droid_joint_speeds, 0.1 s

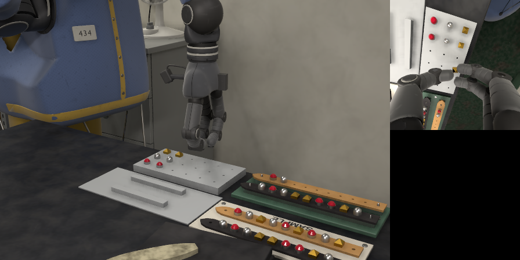R joints 122 32 -120 116 -68 18 58, 686 -138 48, 1 0 -100, -38 92 0, 3, tips 0 -14 158, 15 13 161, -15 9 159. Torso joints 443. Base. Camera 1312 -801 396, -66 68 -32, 72 70 0

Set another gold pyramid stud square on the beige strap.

[-0.11, -0.15, -0.03, -0.52, 0.04, 0.07, -0.04, 1.00, 0.000, 0.000, 0.000, 0.000, 0.000, 0.000, 0.000, 0.000, 0.000, 0.014, 0.000, 0.000, 0.00]
